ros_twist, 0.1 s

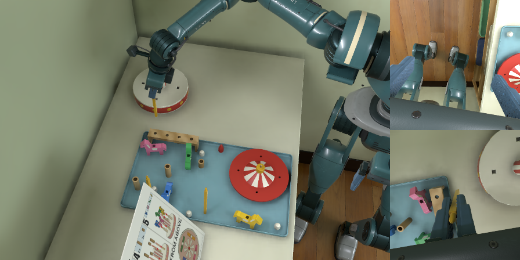R 221 -710 970, 6 -24 -97, -96 -26 1, 7. L 349 -47 1060, 0 0 -100, 0 -100 0, 110. Base. Camera 877 -272 1870, -53 -24 -82, -40 91 -1

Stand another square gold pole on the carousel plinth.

right_twist: {linear: {x: -0.204, y: -0.191, z: -0.011}, angular: {x: 0.00, y: 0.00, z: -0.06}}
right_gripper: {position: 0.000}
left_twist: {linear: {x: 0.000, y: 0.000, z: 0.000}, angular: {x: 0.00, y: 0.00, z: 0.00}}
left_gripper: {position: 0.110}
cmd_vel: {linear: {x: 0.000, y: 0.000}, angular: {z: 0.00}}
